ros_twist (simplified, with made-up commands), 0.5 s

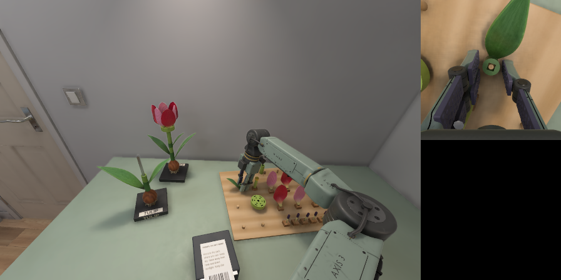R 780 3 33, -12 14 -98, 78 62 -1, 29. Base. Head 14 31. Camera 243 22 591, 83 21 -52, 24 -97 0

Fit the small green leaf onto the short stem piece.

twist: {linear: {x: 0.000, y: -0.001, z: -0.002}, angular: {x: 0.00, y: -0.02, z: 0.00}}
gripper: {position: 0.012}
cmd_vel: {linear: {x: 0.000, y: 0.000}, angular: {z: 0.000}}
head: {pan: 0.00, tilt: 0.00}
